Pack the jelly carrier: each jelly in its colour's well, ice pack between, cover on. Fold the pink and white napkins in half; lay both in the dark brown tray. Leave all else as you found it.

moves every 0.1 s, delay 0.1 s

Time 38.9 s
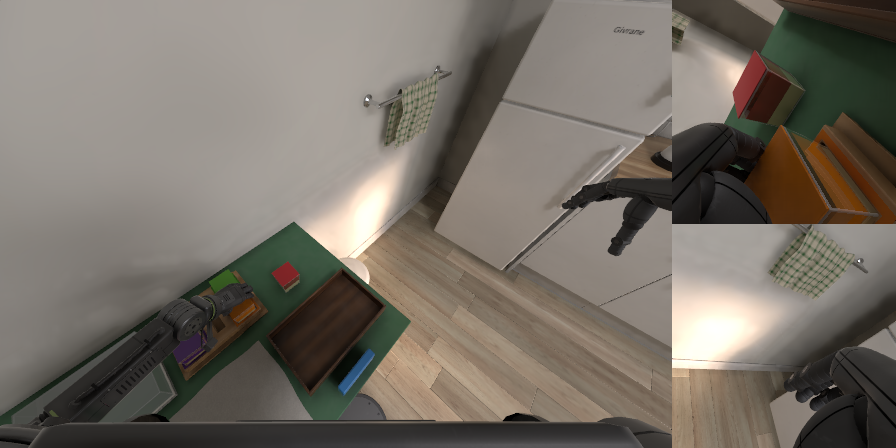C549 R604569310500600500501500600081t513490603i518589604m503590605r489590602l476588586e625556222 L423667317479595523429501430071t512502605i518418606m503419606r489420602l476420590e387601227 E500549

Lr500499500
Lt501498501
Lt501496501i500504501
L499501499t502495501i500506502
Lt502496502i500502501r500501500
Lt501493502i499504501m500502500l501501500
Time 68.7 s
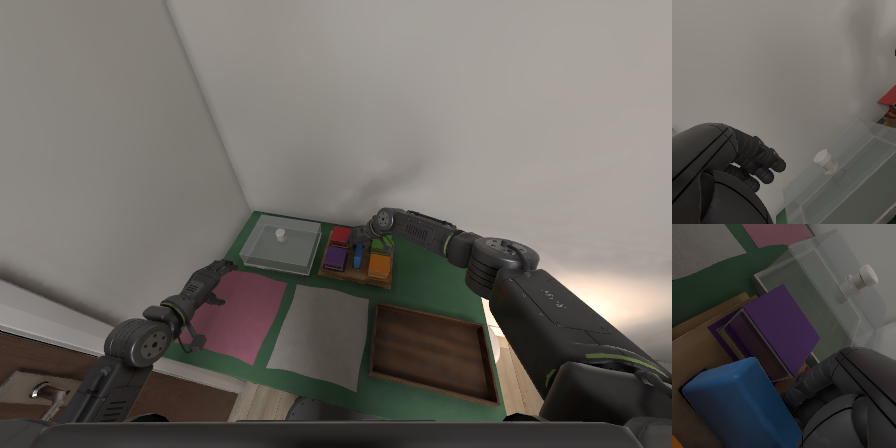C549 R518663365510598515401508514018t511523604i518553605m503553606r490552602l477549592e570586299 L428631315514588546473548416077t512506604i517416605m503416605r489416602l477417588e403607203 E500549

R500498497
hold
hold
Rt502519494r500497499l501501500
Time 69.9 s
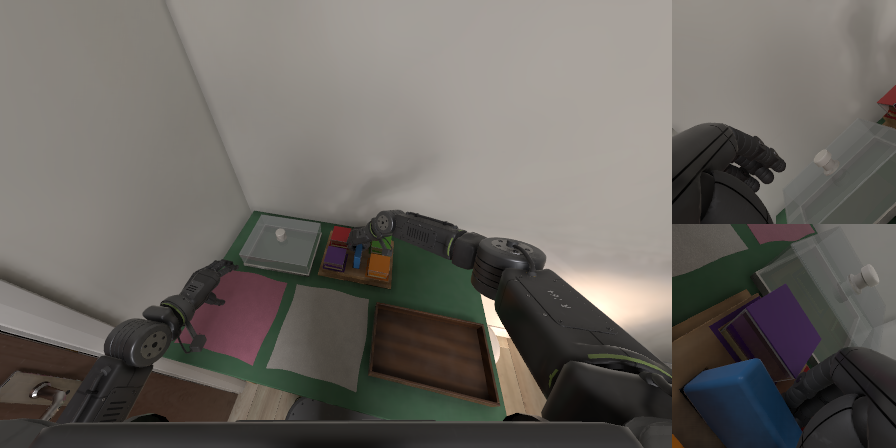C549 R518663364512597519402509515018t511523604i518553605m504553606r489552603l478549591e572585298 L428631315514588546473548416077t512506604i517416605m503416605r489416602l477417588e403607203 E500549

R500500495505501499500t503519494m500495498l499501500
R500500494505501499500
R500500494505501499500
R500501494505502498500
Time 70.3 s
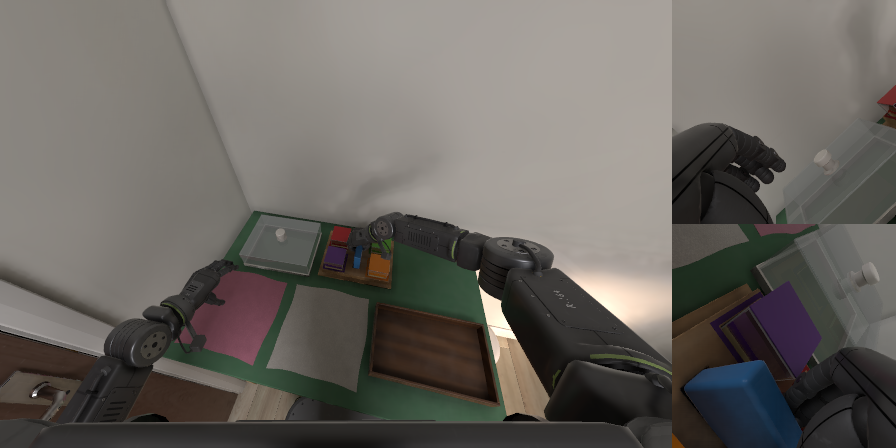C549 R518662364514596525402510517018t511523604i518553605m504553606r489552603l477550591e575585298 L428631315514588546473548416077t512506604i517416605m503416605r489416602l477417588e403607202 E500549

R500498499499500500500t505519494
hold
hold
hold
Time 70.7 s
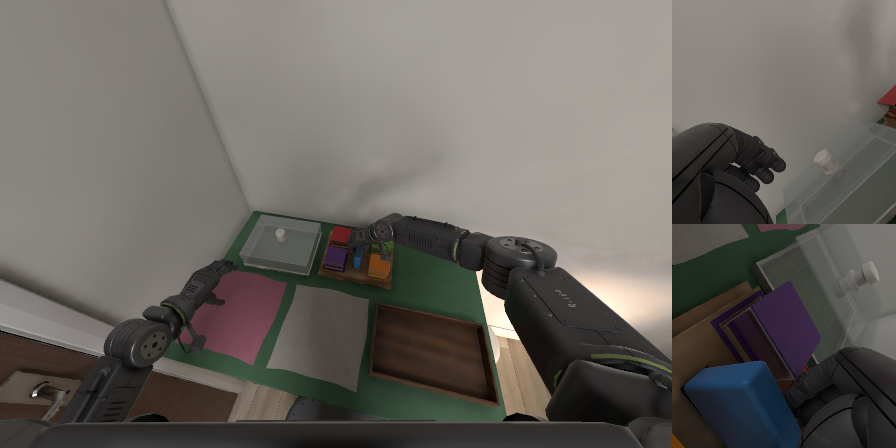C549 R518662364515595526402510518018t512523604i518553605m503553606r489552603l477550591e575584298 L428631315514588546473548416077t512506604i517416605m503416605r489416602l477417588e403607203 E500549

hold
hold
R501500498501500500500
R501500497502500500500
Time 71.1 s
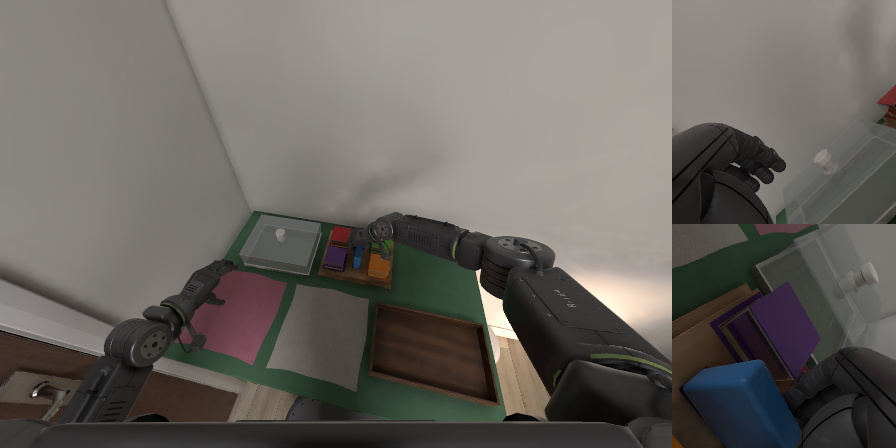C549 R518662364514596525402510518018t512523604i518553605m504553606r489552603l477550591e575584298 L428631315514588546473548416077t512506604i517416605m503416605r489416602l477417588e403607203 E500549

R501500497504501500500
R501500496505501500500
R501500496506501500500
R502500495506501500500
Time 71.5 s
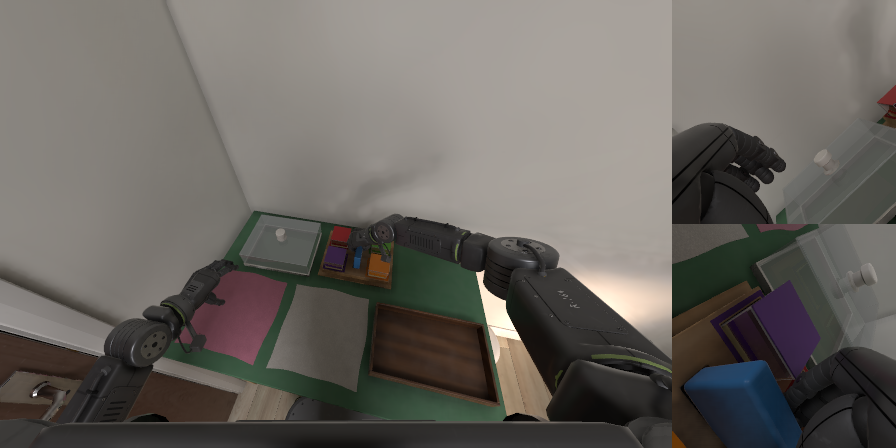C549 R518662364514595529402509519018t512523604i518553605m504553606r489552603l477550591e576584297 L428631315514588546473548416077t512506604i517416605m503416605r489416602l477417588e403607203 E500549

R502500496505501500500t506519494r501496499
R502502496
R501504497
R501505498
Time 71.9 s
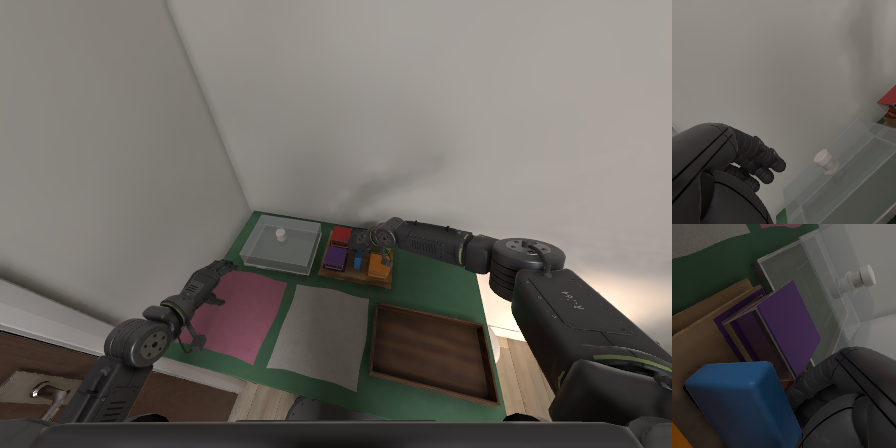C549 R518662363514593533402508520018t512523604i518553605m504553606r490552603l477550591e578584297 L429631315514588546473548416077t512506604i517416605m503416605r489416602l477417588e403607203 E500549

R501506499
R501499499500500500500
hold
R502498499
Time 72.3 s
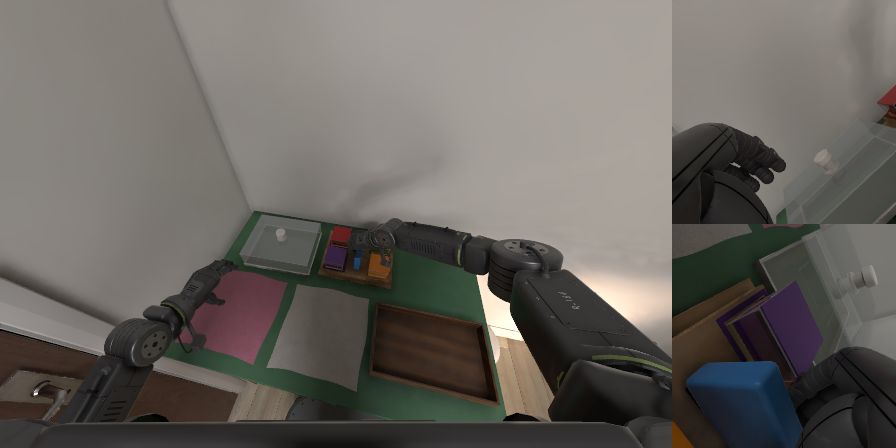C549 R518663363514593534402508520017t513523604i518553605m504553606r490552603l477550591e578584297 L429631315514588546474548416077t512506604i517416605m503416605r489416602l477417588e403607203 E500549

hold
hold
hold
hold
R501500499502501499500
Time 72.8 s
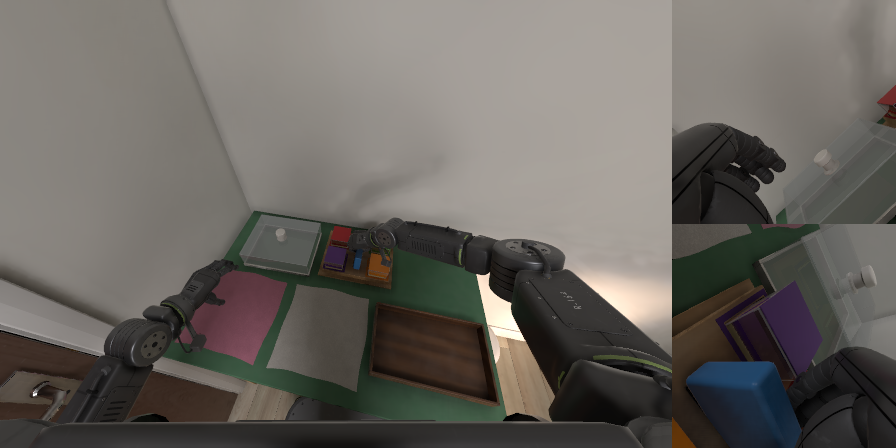C549 R518663363514593533402508519018t513523604i518553605m504553606r490552603l477550591e578584297 L429631315514588546473548416077t512506604i517416605m503416605r489416602l477417588e403607203 E500549

R501500499503501499500
R501500498505502498500
R501500499505502497500
R501500499505502497500
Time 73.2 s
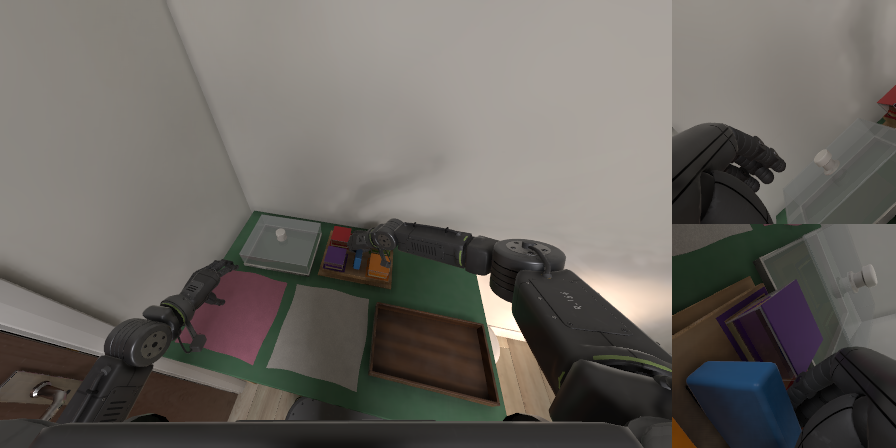C549 R518663363515592536402508520018t513523604i518553605m504553606r490552603l477550591e579584296 L429631315514588546474548416077t512506604i517416605m503416605r489416602l477417588e403607203 E500549

R501500499504502497500r500495498
R501500499504502497500
R501500499505502498500
R501500499505502498500
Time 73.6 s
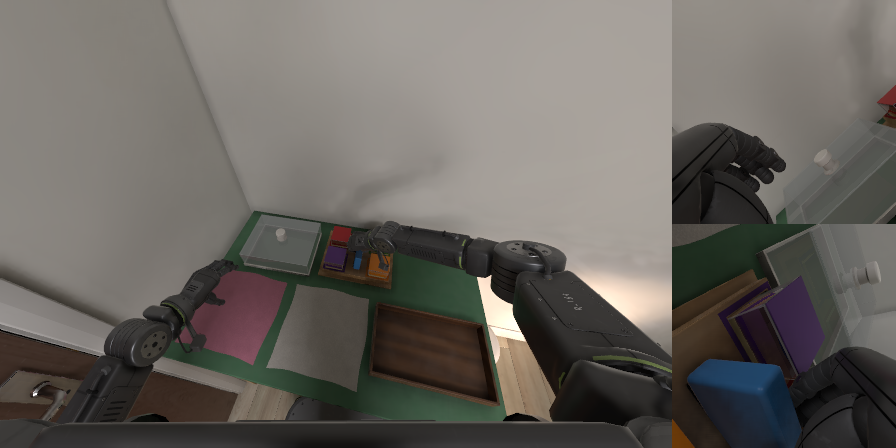C549 R518663363519590539403511523018t513523604i518553605m504553606r489552603l477550591e579585296 L429631315514588546474548416077t512506604i517416605m503416605r489416602l477417588e403607203 E500549

R501500499505502498500
R501500499505502497500
R501500499504502497500
R501501499503502498500
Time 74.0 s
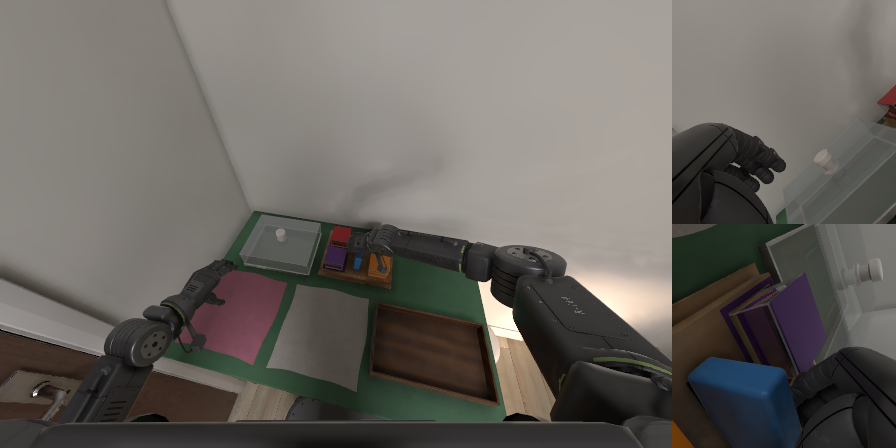C549 R518663363522587544404512525018t513523604i518553605m504553606r489552603l477550591e579587295 L429631315514588546473548416077t512506604i517416605m503416605r489416602l477417588e403607203 E500549

R501503499
R502505499
R502506499
R501499499500500500500
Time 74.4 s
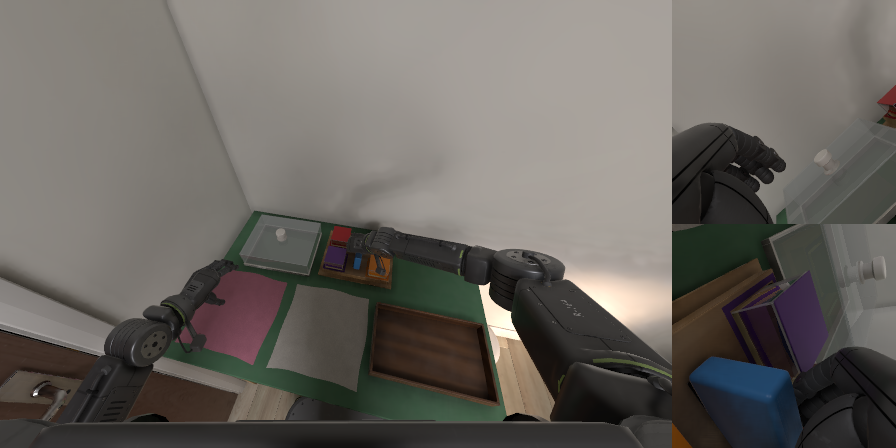C549 R518663363524586546404513526018t513523604i518553605m504553605r489552603l477550591e579588294 L429631315514588546474548416077t512506604i517416605m503416605r489416602l477417588e403607203 E500549

hold
hold
hold
hold
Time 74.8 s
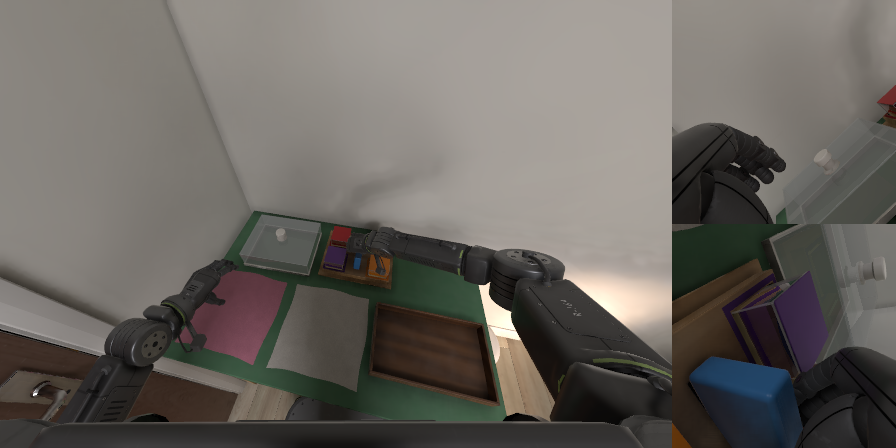C549 R518663363524586546404513526018t513523604i518553605m504553605r489552603l477550591e579588294 L429631315514588546474548416077t512506604i517416605m503416605r489416602l477417588e403607203 E500549

hold
R502500499
R502500500502501499500
R502500500503502498500
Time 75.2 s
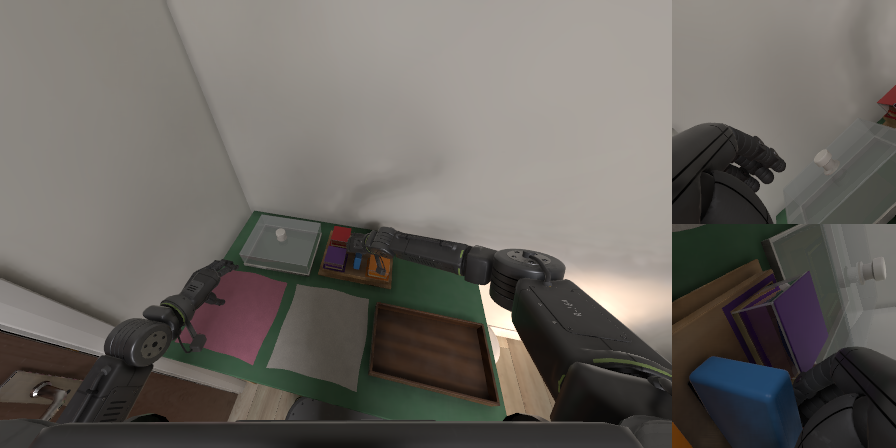C549 R518663363523586546404513526018t514523604i518553605m504553605r489552603l477550591e579588294 L429631315514588546473548416077t512506604i517416605m503416605r489416602l477417588e403607203 E500549

R502500500504502498500
R501500500505502498500t503518494r501495498
R501500500505502498500
R501500500505502497500
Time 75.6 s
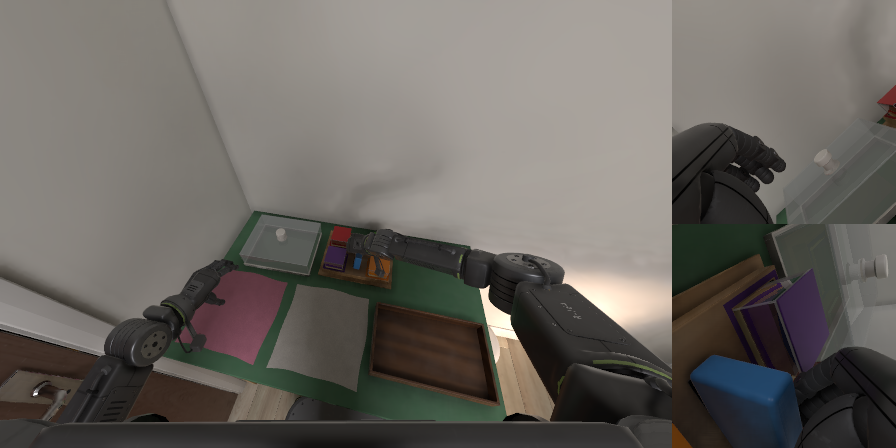C549 R518663363526583549405514528018t514523604i518553605m504553605r489552603l477550591e579589293 L429631315514588546474548416077t512506604i517416605m503416605r489416602l477417588e403607203 E500549

R501500499505502497500
R501500499505502497500
R501500500505502498500
R501500500505503498500
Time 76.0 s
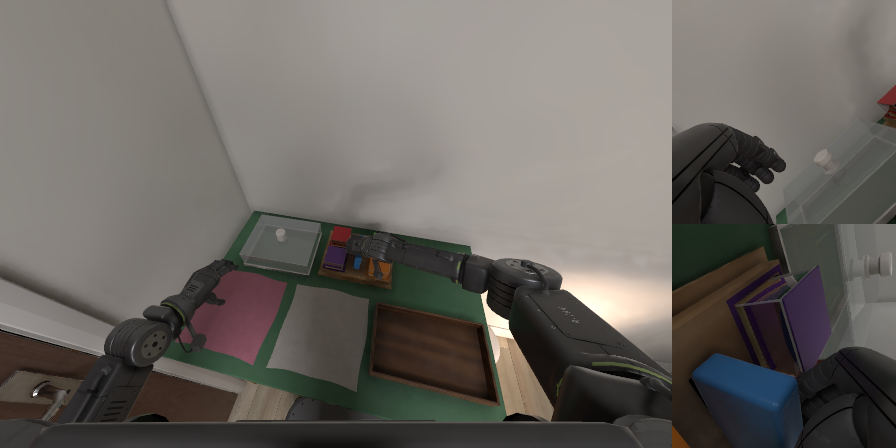C549 R518663363529580552406515530018t514523604i518553605m504553605r490552603l477550591e579592291 L429631315514588546474548416077t512506604i517416605m503416605r489416602l477417588e403607203 E500549

R501500500505502497500
R501500500505502497500
R501502499
R502504499
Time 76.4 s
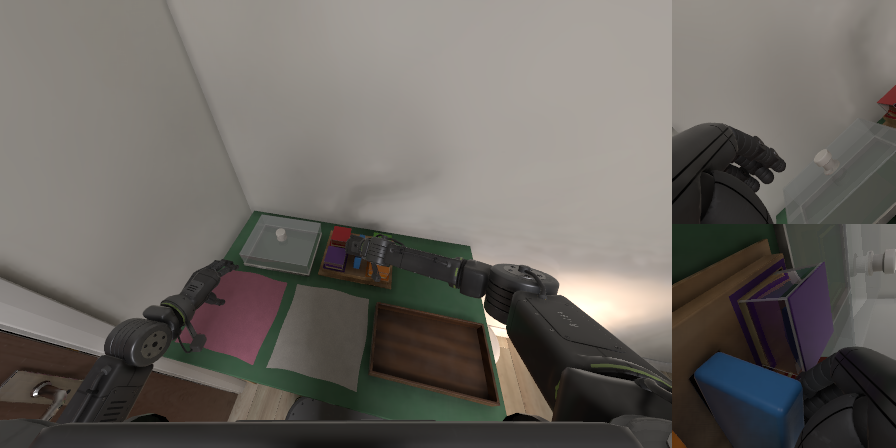C549 R518663364532577555407516532018t514523604i518553605m504553605r490552603l477550591e579594290 L429631315514588546474548416077t512506604i517416605m503416605r489416602l477417588e403607203 E500549

R502505499
R502507499
R502499499
hold
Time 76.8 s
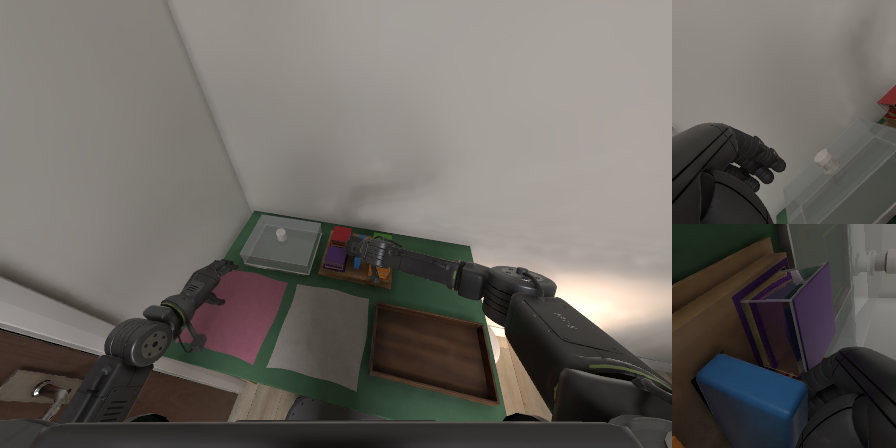C549 R518664364533576557407516533018t513523604i518553605m504553605r490552603l477550591e578595290 L429631316514588546474548416077t512506604i517416605m503416605r489416602l477417588e404607204 E500549

hold
hold
hold
hold
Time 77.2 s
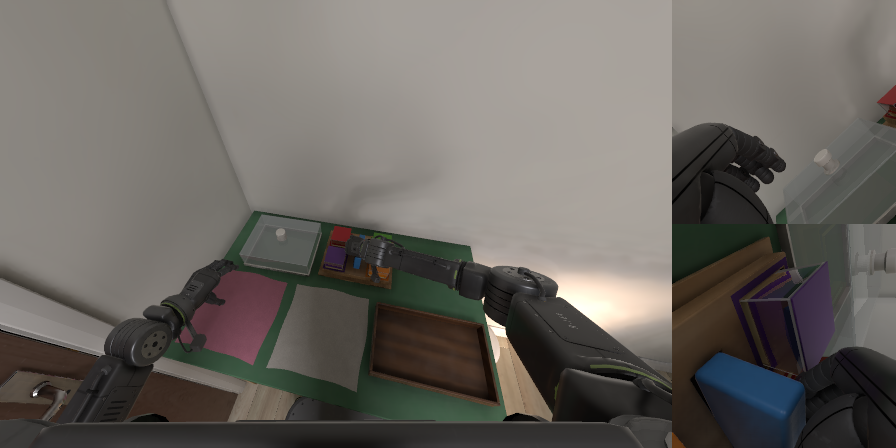C549 R518663364533576556407516533018t514523604i518553605m504553605r490552603l477550591e578595289 L429631315514588546474548416077t512506604i517416605m503416605r489416602l477417588e403607203 E500549

R501499499500500500500
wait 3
Rt501512497i499494498m500496498r500497499
Rt500502500i500499500m500499500r500499500
R502500499500501500500t500499500i500501500m500501500r500501500l500501500
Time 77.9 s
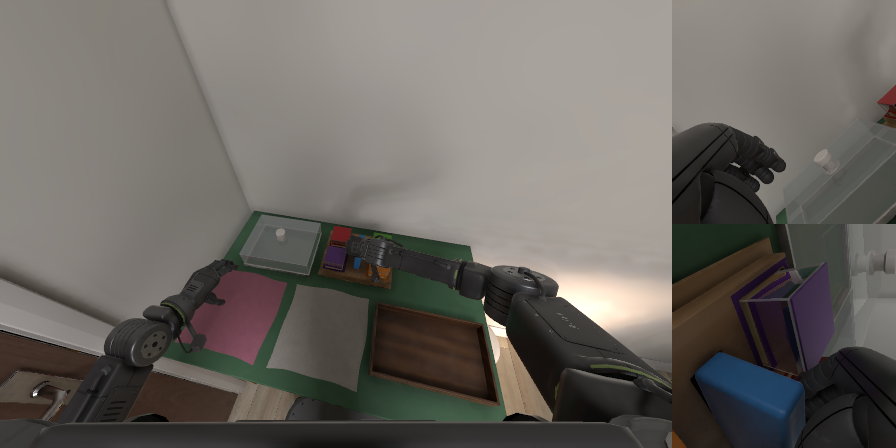C549 R518663364533576556407516532019t514522604i518553605m504553605r490552603l477550591e578595290 L429631315514588546474548416077t512506604i517416605m503416605r489416602l477417588e403607203 E500549

Rt500499500i500502500m500502500r500502500l500502500
Rt500499500i500502500m500503500r500503500l500503500
Rt500498500i500502500m500503500r500503500l500503500
Rt500497500i500502500m500503500r500503500l500503500
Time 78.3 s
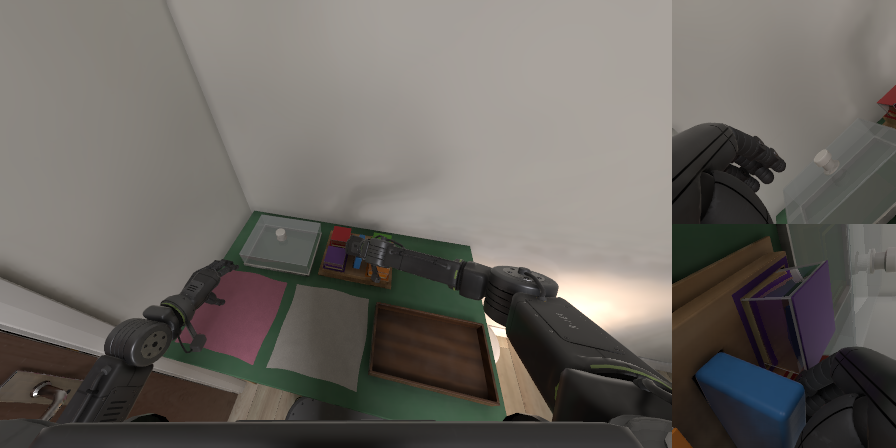C549 R519663364533576556407516533023t513520605i518556605m504556605r489554603l477553591e578595290 L428631315514588546473548416077t512506604i517416605m503416605r489416602l477417588e403607203 E500549

Rt500499500i500502500
Rm500501500
hold
hold
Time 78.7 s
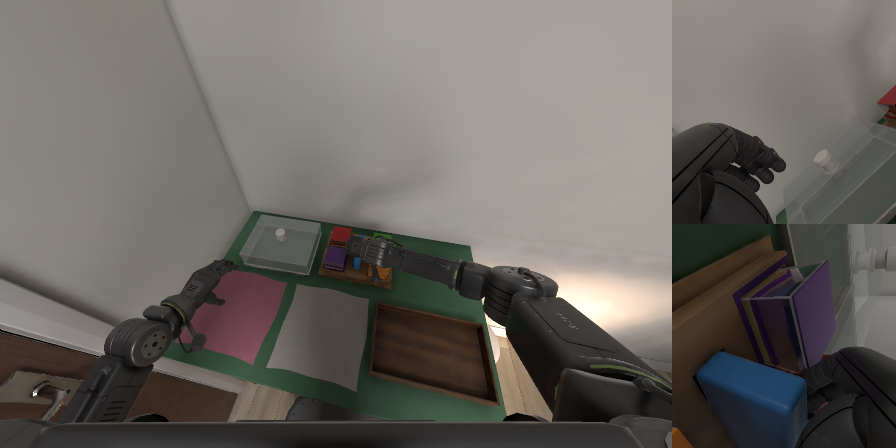C549 R519663364533576556407516533027t513519605i518558605m504558605r489557603l477555591e578595289 L428631315514588546473548416077t512506604i517416605m503416605r489416602l477417588e403607203 E500549

Ri500499500
R500499500499500501500t500497500i500503500m500504500r500505500l500506500
R501498500496500502500l500508500
R501498501492499505500t499498500r500505499l500508500
R502498501487499507500
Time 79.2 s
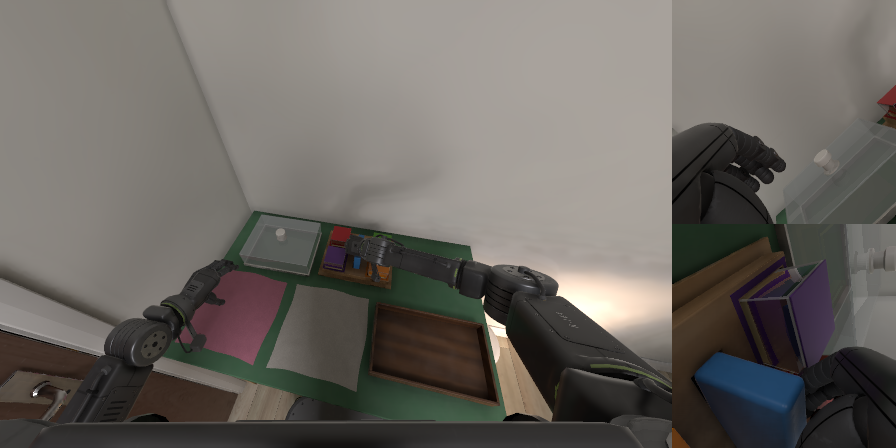C549 R518663364532578554407516533032t513517605i518561605m503561605r489561603l477561591e578594290 L428631315514588546473548416077t512506604i517416605m503416605r489416602l477417588e403607203 E500549

R503498502483499509500
R503497502481499510500
R503496503481499511500
R503496503481499511500
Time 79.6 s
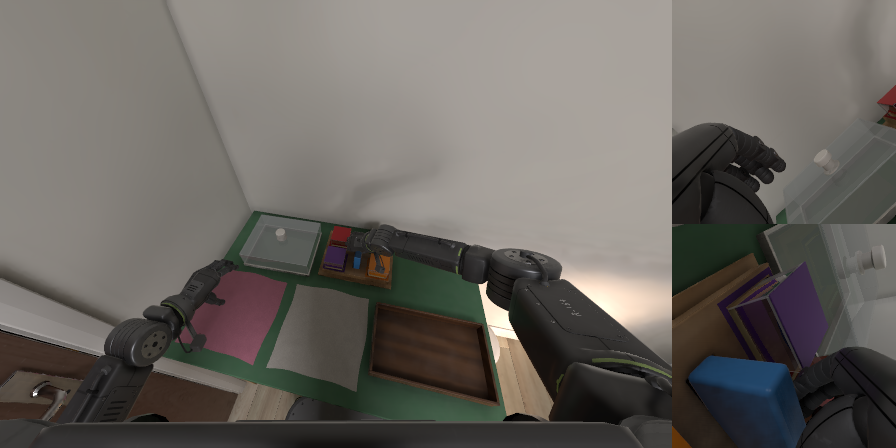C549 R519664364523589539405512529033t513517605i518561605m504562606r489563602l477564591e578588294 L428631315514588546473548416077t512506604i517416605m503416605r489416602l477417588e403607203 E500549

R503496503481499511500
R502496503481499511500
R501497502482498511500
R500498501484498511500
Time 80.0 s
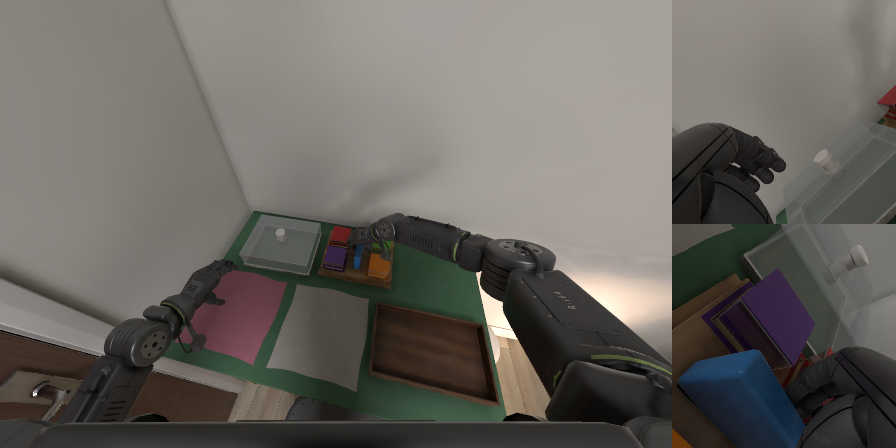C549 R520663365512597520404507526033t512517605i518561605m504562606r489563602l477564591e575585297 L428631315514588546473548416077t512506604i517416605m503416605r489416602l477417588e403607203 E500549

R501498500487499509500
R501498500490499507500
R500499499493499505500
hold
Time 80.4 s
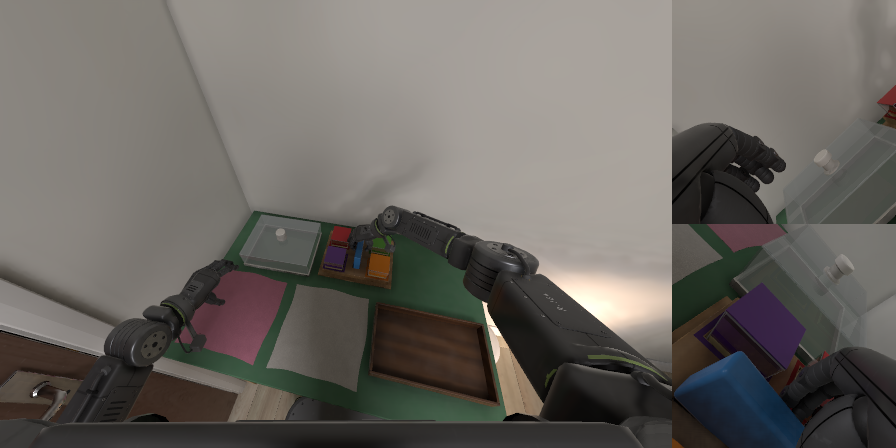C549 R520663365503600506403501523033t512517605i518561605m504562606r489563602l477564591e570588298 L428631315514588546473548416077t512506604i517416605m503416605r489416602l477417588e403607203 E500549

R500499499
hold
Rt500506500i499495500m500495500r500496500l500495500
Ri499494500l500494500
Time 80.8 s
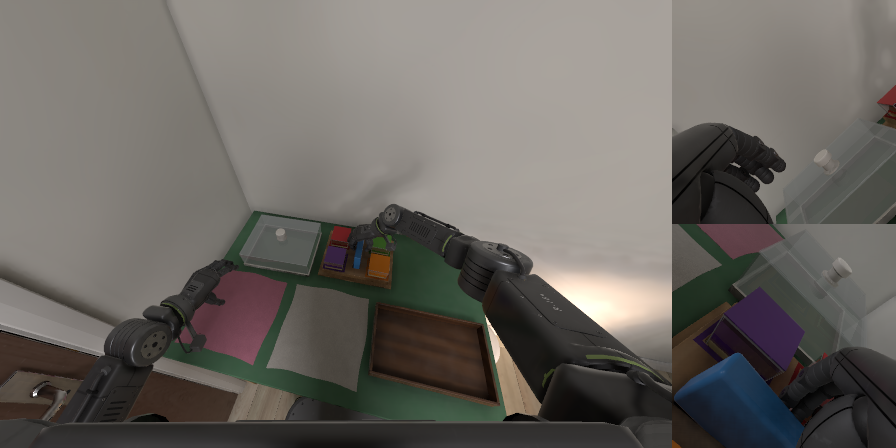C549 R519663365501600503403500523033t512517605i518561605m504562606r489563602l477564591e568588298 L428631315514588546473548416077t512506604i517416605m503416605r489416602l477417588e403607203 E500549

Rt500506500m500494500r500496500
Rt500505500i500496500m500494500r500496500l500495500
Rt500504500i500499500m500494500r500496500l500495500
Rt500504500m500499500r500496500l500495500
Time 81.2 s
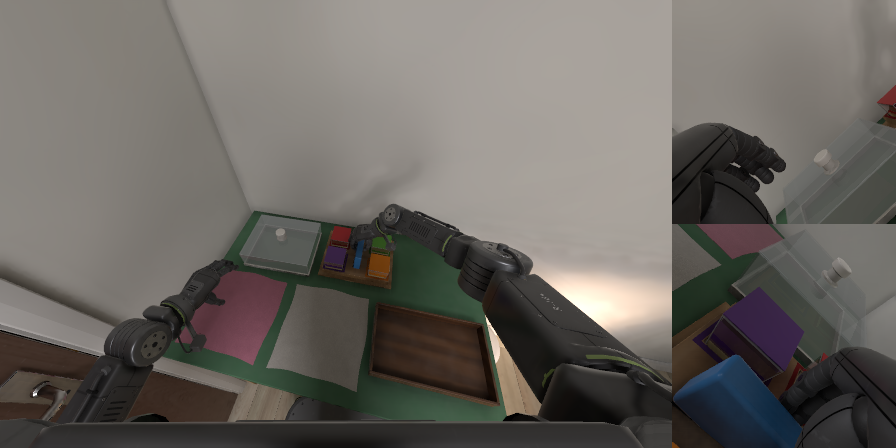C549 R519662365501600503403500523020t513523605i517556606m503556606r489557602l477557592e568588298 L429631315514588546473548416077t512506604i517416605m503416605r489416602l477417588e403607203 E500549

Rt501506498i500495498m500498498r500493500l500495500
Rt501514495i500491497m500496497l501500500
Rt502521492i500488496m500493497r500498499l501499500
Ri500490497m500495498r501497499
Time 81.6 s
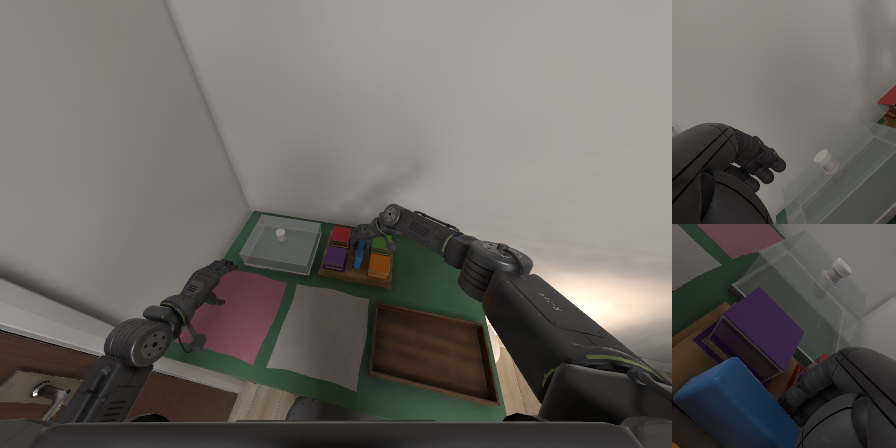C549 R519662365501600503403500523018t513524604i518554605m503554605r489554603l477553592e568588298 L428631315514588546473548416077t512506604i517416605m503416605r489416602l477417588e403607203 E500549

Rl500499500
Rr500497499
Rr500497499
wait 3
R501496499502501499500
R500493498503501498500
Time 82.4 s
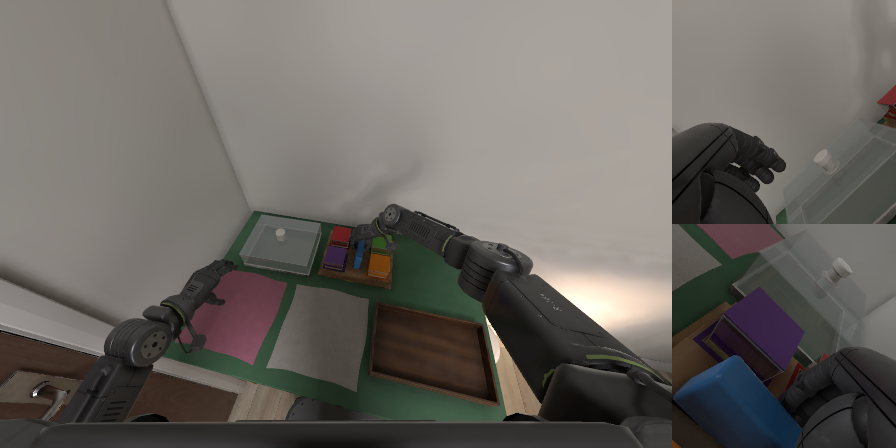C549 R519663365501600503403500523017t513525604i518554605m503555605r489554602l477554592e568588298 L429631315514588546473548416077t512506604i517416605m503416605r489416602l477417588e403607203 E500549

R500491498506501496500
R499490497508500495500e517488501
R499490496510500494500
R498490496510500494500
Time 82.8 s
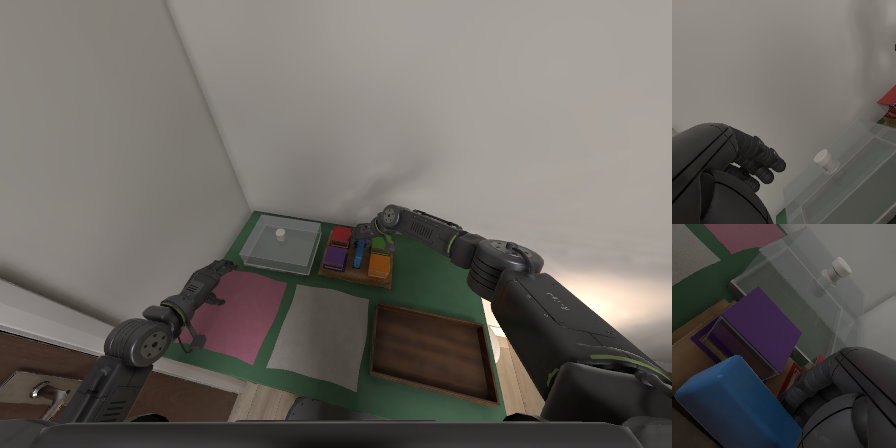C549 R519661365504600509403502524017t513525604i518554605m503555605r489554602l477554592e572586298 L429631315514588546473548416077t512506604i517416605m503416605r489416602l477417588e403607203 E500549

R498492496
R499495497504500498500
hold
hold
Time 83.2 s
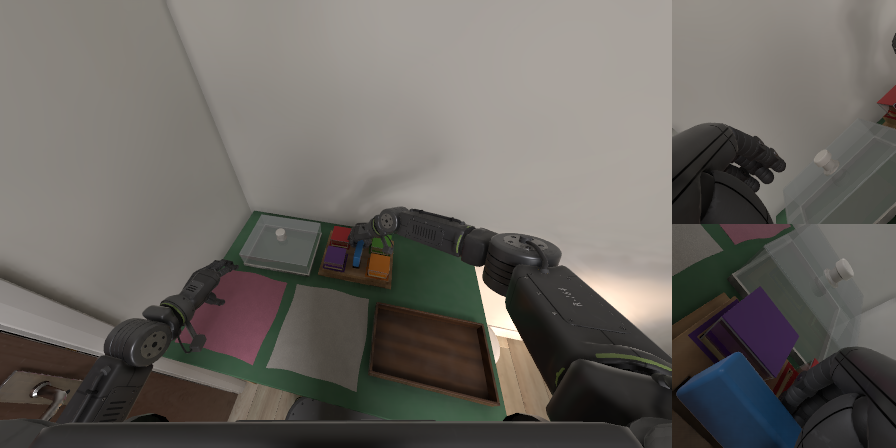C549 R519658364510598517403505524017t514525604i518555605m503554605r489554602l477553592e576582298 L428631315514588546473548416077t512506604i517416605m503416605r489416602l477417588e403607203 E500549

hold
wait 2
R500499499501498500500
R500499499501497500500
R500499499502496500500t500519493i499489497m500495499l500499500
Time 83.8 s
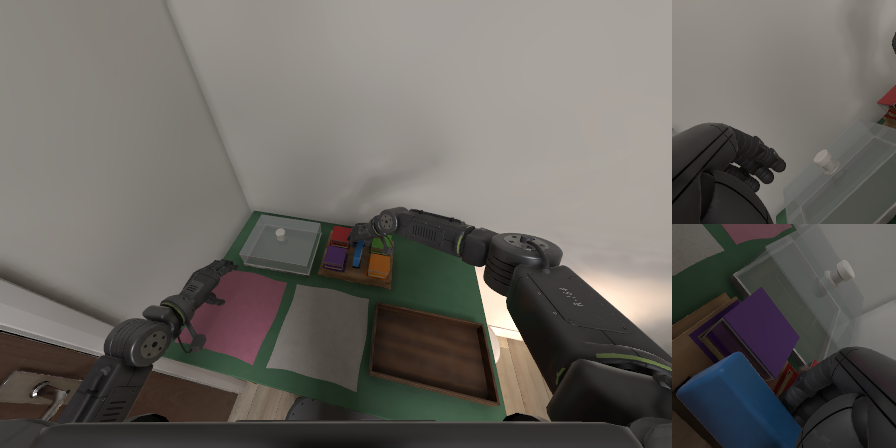C549 R519658364510598518403505523017t514525604i518555605m503554605r489554602l477553592e576582298 L428631315514588546473548416077t512506604i517416605m503416605r489416602l477417588e403607203 E500549

R500500499501496500500
R500503499501497500500
R500505499
R500506498
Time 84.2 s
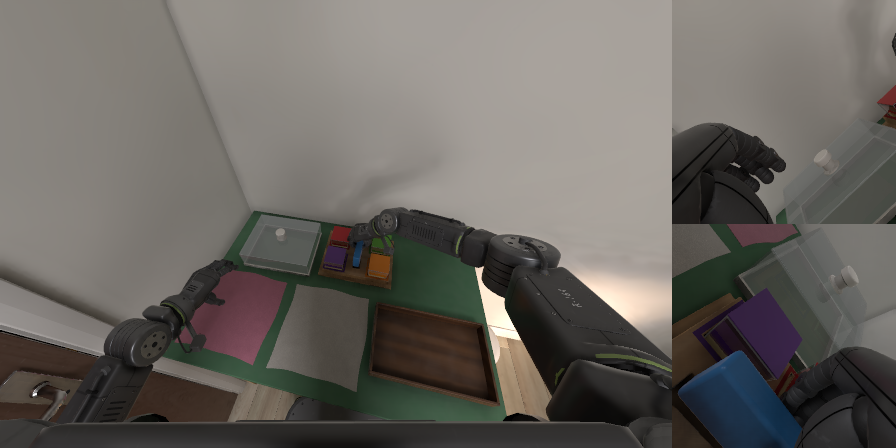C549 R519659365509598520402505519017t514525604i517555605m503555605r489554602l477553592e576583298 L428631315514588546473548416077t512506604i517416605m503416605r489416602l477417588e403607203 E500549

R500506499
R500506499t499518493m501495498r501497499l500499500
R500506499
R501506499
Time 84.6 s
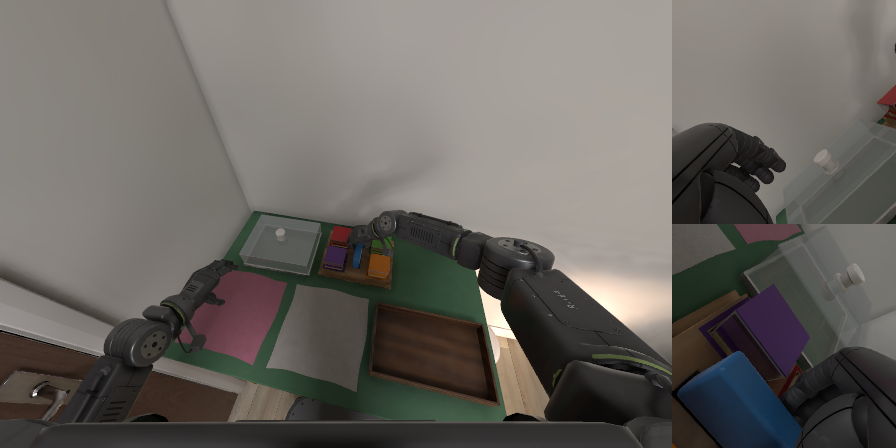C549 R518661365509598520402505519017t514525604i517555605m503555605r490554602l477553592e574585298 L428631315514588546473548416077t512506604i517416605m503416605r489416602l477417588e403607203 E500549

R501506499
R501506499
R500505499
Rt498519494r500497499l501498500
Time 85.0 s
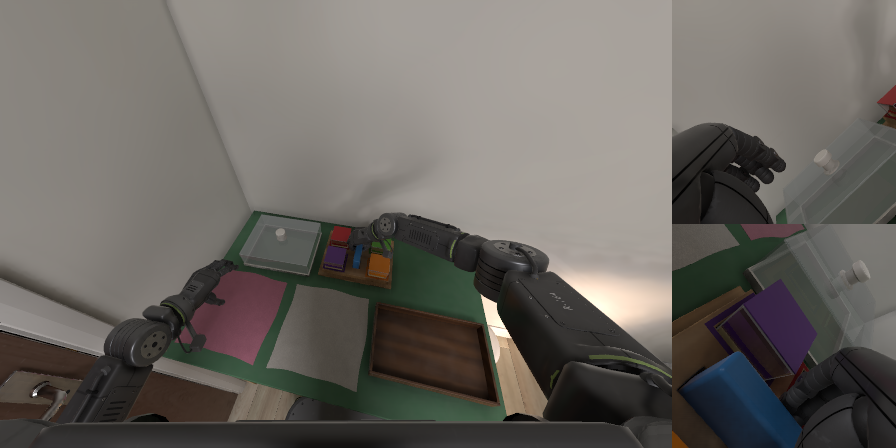C549 R518663365509598520402505519017t514525604i517555605m504554605r490554602l477553592e573586297 L428631315514588546473548416077t512506604i517416605m503416605r489416602l477417588e403607203 E500549

Rt499510497i500494498m500498499r500498499l501499500
Rt501500500i500499500m500499500r501500500l500501500
Rt500499500i500501500m500501500r500501500
Rt500499500i500502500m500502500r500502500l499502500
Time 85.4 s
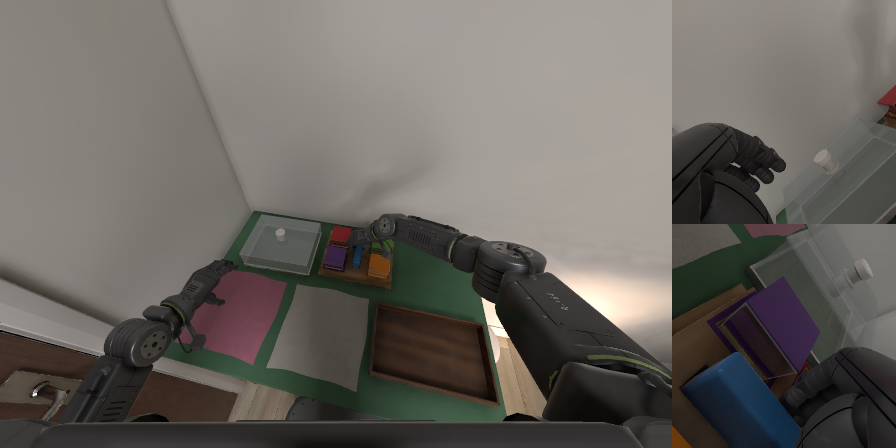C549 R518664365509598520402505519019t514523604i517555606m504555605r490554602l477553592e572587297 L428631315514588546473548416077t512506604i517416605m503416605r489416602l477417588e403607203 E500549

Rt499499500i500503500m500503500r500503500l500503500
Rt500498500i500503500m500503500r500504500l500504500
Rt500496500i500504500m500504500r500504500l500504500
Rt500497500
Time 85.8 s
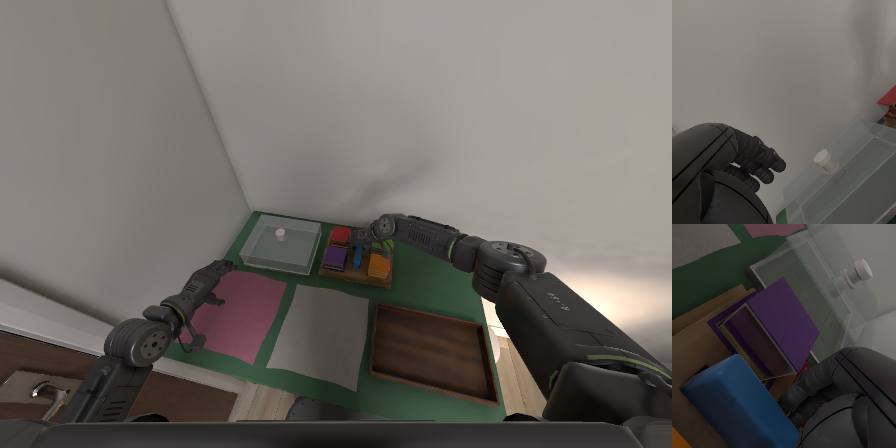C549 R518664365509598520402505519024t514521604i517558606m504558605r490557602l477556592e572587297 L428631315514588546473548416077t512506604i517416605m503416605r489416602l477417588e403607203 E500549

Rr500502500l500506500
Rt499499500l500505500
Rr499501500
Ri500499500
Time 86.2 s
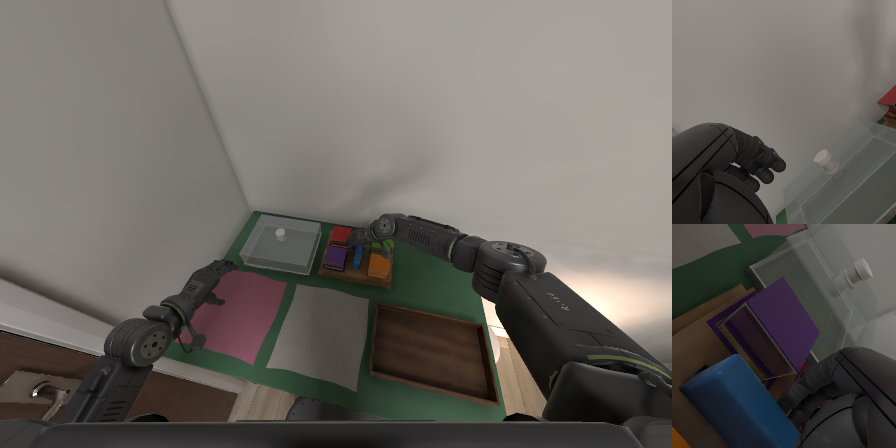C549 R518664365509598520402505519029t513519604i517561606m504560605r490560602l477562592e572587297 L428631315514588546473548416077t512506604i517416605m503416605r489416602l477417588e403607203 E500549

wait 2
R501486498 L503500506499500501500t500494500i500507500m501506500r500505500l500505502
R504474496501502501500 L505501513497501501500t500488500i500512500m501511500r500511500
R512466488502507504500 L509503523495502502500t500495501i500503501m500501500r500506500
R521467478503512507500e552475486 L511504530493503503500t500499500i500502500m500501500r500501500l500502501
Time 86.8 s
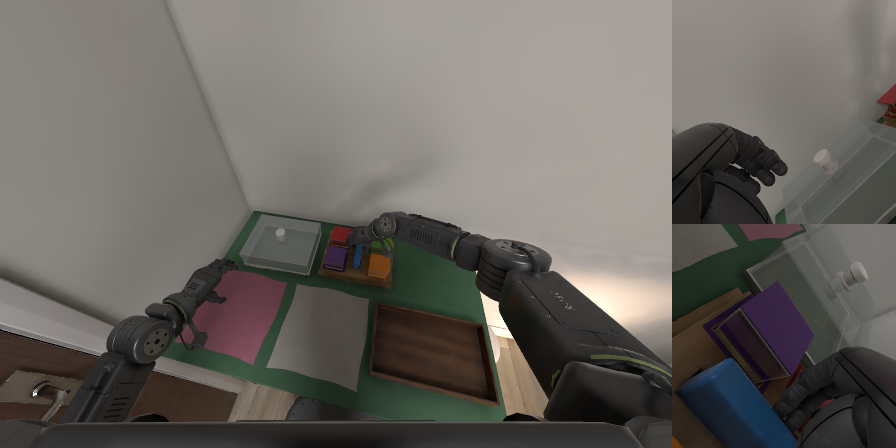C549 R519661365509597520402505519029t513519604i517560605m504560605r489560602l477563592e575585298 L429631317514588545473547416066t513501605i517422605m504421605r489421602l477422591e404609205 E500549

R528472470503517510500 L513504537492503503500t500497500i500503500m500504500r500502500l500501500
R532477465503519511500 L514504540491503504500t500497500i500502500m500502500r500504500
R532480463503519512500 L515504541491503504500t500492500i500503500m500502500r500504500
R531482463504519513500 L515504542491503504500t500498500m500502500
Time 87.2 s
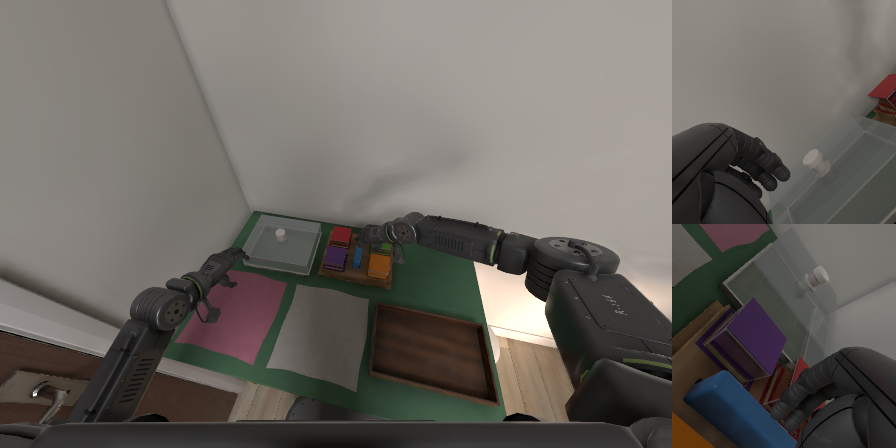C549 R526652357505597523406496535029t513519604i517560605m504560605r489560602l477563592e592578291 L433633328513592536469538413058t512496605i517426605m504425605r489425602l477425592e403614220 E500549

R531482463504519513500 L514505542491503504500m500502500
R532483464504520513500 L514505542491503504500t500495500i500504500m500504500
R533482464504520512500 L515505542491503504500t500500499i500501500m500501500
R533483465504520512500 L515505542491503504500t500495500i500503500m500501500e516499558
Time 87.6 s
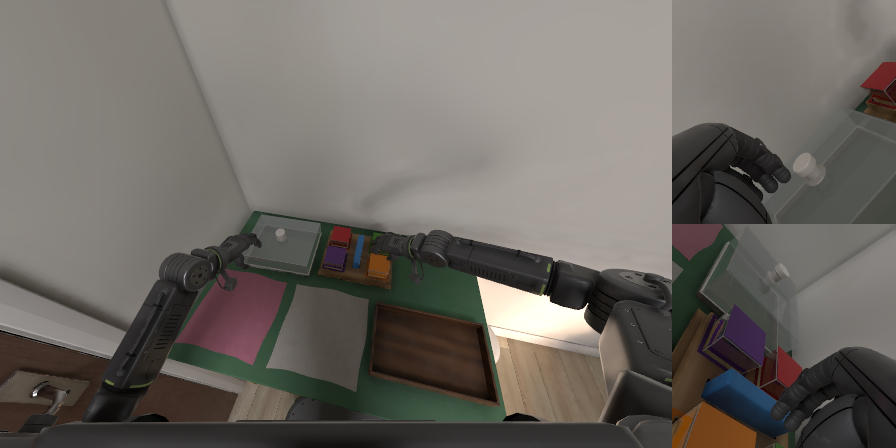C549 R536646345496596527418482554029t513519604i517560605m504560605r489560602l477563592e607579275 L437635341509596526464528411053t513493605i517428605m504426605r489427602l477425591e405616240 E500549

R533483465504520511500 L515505543491503504500t500503500i501498500
R533483465505521511500 L515505542491503504500
R534483465505521511500 L514504541491503504500
R534483464505521511500 L514504539492503503500
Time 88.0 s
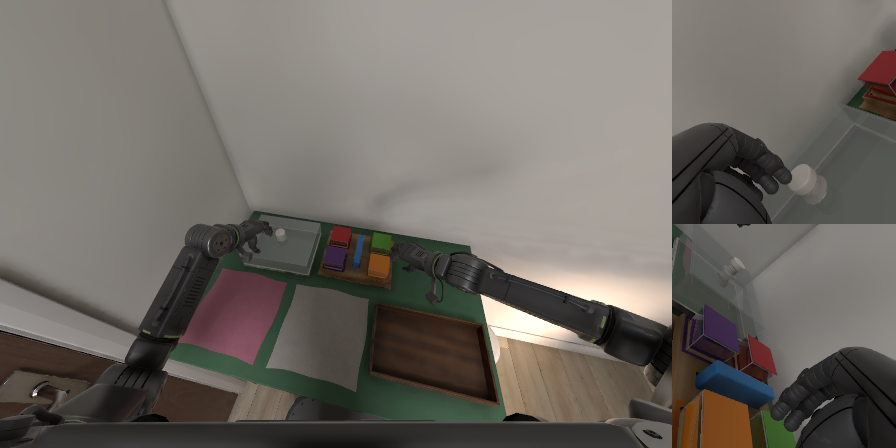C549 R545640334491594533435469569029t513519604i517560605m504560605r489560602l477563592e616581255 L442637355506599515460516410052t512492605i518428605m504427605r489427602l477425591e410615258 E500549

R533484465505520511500 L512504536492503503500
R532485466504519511500 L511504532493503503500
R529486469504517510500 L509503527494502503500
R524488473503515508500 L508503522496501502500
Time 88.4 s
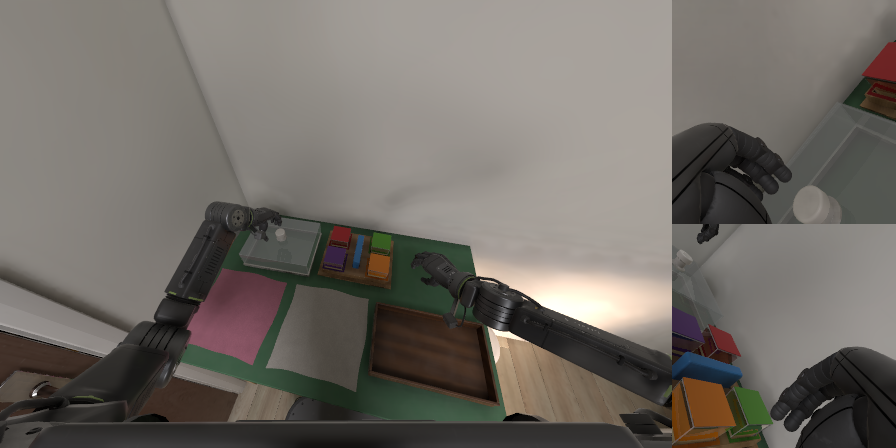C549 R556635324487591540456458580029t513519604i517560605m504560605r489560602l477563592e621578237 L446639367502600505457506410054t512494605i518427605m504427605r489427602l477425591e416611274 E500549

R519490478503512506500e504485473 L506502518497501502500
R515493484502509504500 L504501513498501501500
R510495490502506502500 L502500508
L501500504
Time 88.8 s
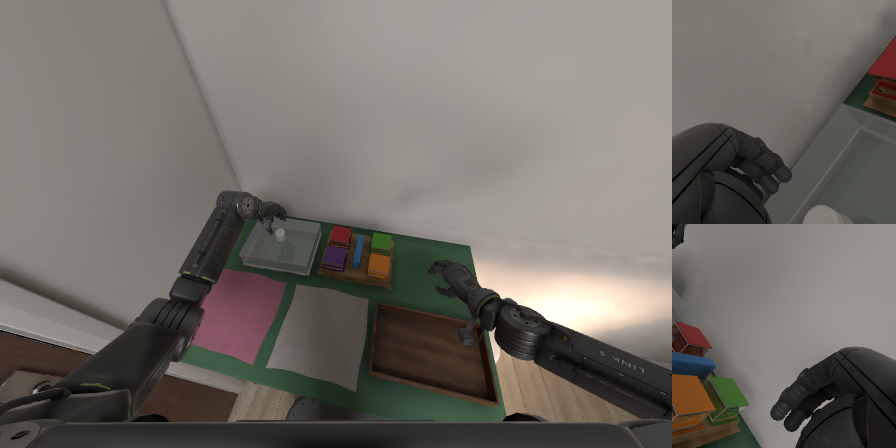C549 R562631316486588545472453584029t513519604i517560605m504560605r489560602l477563592e622573227 L448640374500600500455500411054t512494605i518427605m504427605r489427602l477425591e420607282 E500549

L500500501
hold
R500500498
hold
